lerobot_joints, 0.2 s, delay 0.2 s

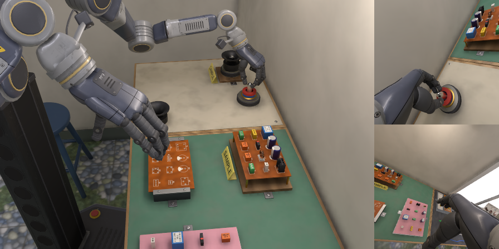R joints 82 93 -48 129 91 -96 47, 356 -262 377, 0 0 -100, 100 0 0, 96, tips 15 -12 123, 21 106 124, 4 106 125, -13 107 122, -28 104 102. L joints 69 46 -58 71 58 -67 -33, 532 428 80, -1 0 -100, -96 28 1, 17, tips 15 -30 125, 24 -61 125, 7 -63 126, -10 -42 56, -22 -42 51. Torso joints 607. Base. Camera 555 -681 777, -18 75 -63, 98 21 -2
{"right_j1.pos": 81.7, "right_j2.pos": 92.6, "right_j3.pos": -48.4, "right_j4.pos": 129.1, "right_j5.pos": 90.9, "right_j6.pos": -95.8, "right_j7.pos": 47.2, "right_grip.pos": 100, "right_thumb_x.pos": 14.9, "right_thumb_y.pos": -12.0, "right_thumb_z.pos": 123.1, "right_index_x.pos": 21.1, "right_index_y.pos": 105.7, "right_index_z.pos": 124.2, "right_middle_x.pos": 3.9, "right_middle_y.pos": 106.3, "right_middle_z.pos": 125.3, "right_ring_x.pos": -12.5, "right_ring_y.pos": 106.7, "right_ring_z.pos": 121.6, "right_little_x.pos": -28.2, "right_little_y.pos": 104.4, "right_little_z.pos": 102.2, "left_j1.pos": 68.9, "left_j2.pos": 46.2, "left_j3.pos": -58.2, "left_j4.pos": 71.3, "left_j5.pos": 57.7, "left_j6.pos": -66.8, "left_j7.pos": -33.3, "left_grip.pos": 17, "left_thumb_x.pos": 15.1, "left_thumb_y.pos": -30.1, "left_thumb_z.pos": 124.7, "left_index_x.pos": 24.0, "left_index_y.pos": -60.9, "left_index_z.pos": 125.4, "left_middle_x.pos": 6.7, "left_middle_y.pos": -62.5, "left_middle_z.pos": 125.7, "left_ring_x.pos": -9.8, "left_ring_y.pos": -41.8, "left_ring_z.pos": 56.2, "left_little_x.pos": -21.8, "left_little_y.pos": -41.8, "left_little_z.pos": 50.5, "t1.pos": 607.3, "forward.pos": 0.0, "left.pos": 0.0, "turn_left.pos": 0.0}

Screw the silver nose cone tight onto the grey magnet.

{"right_j1.pos": 81.7, "right_j2.pos": 92.5, "right_j3.pos": -48.6, "right_j4.pos": 129.2, "right_j5.pos": 90.7, "right_j6.pos": -95.6, "right_j7.pos": 47.2, "right_grip.pos": 100, "right_thumb_x.pos": 14.9, "right_thumb_y.pos": -12.0, "right_thumb_z.pos": 123.1, "right_index_x.pos": 21.1, "right_index_y.pos": 105.6, "right_index_z.pos": 124.3, "right_middle_x.pos": 3.9, "right_middle_y.pos": 106.3, "right_middle_z.pos": 125.3, "right_ring_x.pos": -12.6, "right_ring_y.pos": 106.7, "right_ring_z.pos": 121.6, "right_little_x.pos": -28.2, "right_little_y.pos": 104.3, "right_little_z.pos": 102.2, "left_j1.pos": 64.3, "left_j2.pos": 37.1, "left_j3.pos": -57.8, "left_j4.pos": 83.9, "left_j5.pos": 16.0, "left_j6.pos": -70.3, "left_j7.pos": 26.3, "left_grip.pos": 19, "left_thumb_x.pos": 14.9, "left_thumb_y.pos": -29.9, "left_thumb_z.pos": 124.7, "left_index_x.pos": 24.0, "left_index_y.pos": -62.1, "left_index_z.pos": 125.4, "left_middle_x.pos": 6.7, "left_middle_y.pos": -62.8, "left_middle_z.pos": 125.7, "left_ring_x.pos": -9.8, "left_ring_y.pos": -41.3, "left_ring_z.pos": 59.8, "left_little_x.pos": -20.9, "left_little_y.pos": -39.8, "left_little_z.pos": 54.6, "t1.pos": 608.1, "forward.pos": -0.2, "left.pos": 0.0, "turn_left.pos": 0.0}
